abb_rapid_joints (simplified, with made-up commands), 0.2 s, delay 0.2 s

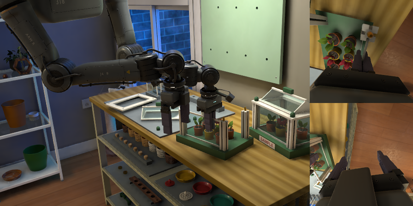R joints 16 -10 -30 79 -2 -98 34, 463 22 210, 0 0 -100, 0 -100 0, 94. L joints 8 -4 -1 78 39 -84 130, 457 263 109, 0 0 -100, -22 -98 0, 7. Torso joints 688. Base. Camera 1044 -840 643, -58 75 -32, 80 59 -7
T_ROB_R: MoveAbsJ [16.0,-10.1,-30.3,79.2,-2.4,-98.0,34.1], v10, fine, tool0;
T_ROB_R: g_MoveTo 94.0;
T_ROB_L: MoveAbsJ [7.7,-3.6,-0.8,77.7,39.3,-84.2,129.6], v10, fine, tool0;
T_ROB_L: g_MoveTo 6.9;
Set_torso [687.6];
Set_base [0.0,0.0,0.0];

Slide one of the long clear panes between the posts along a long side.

T_ROB_R: MoveAbsJ [16.0,-10.1,-30.4,79.1,-2.4,-97.9,34.2], v10, fine, tool0;
T_ROB_L: MoveAbsJ [7.5,-2.8,-1.8,79.0,40.0,-85.7,129.7], v30, fine, tool0;
T_ROB_L: g_MoveTo 21.9;
Set_base [0.0,-0.1,0.0];
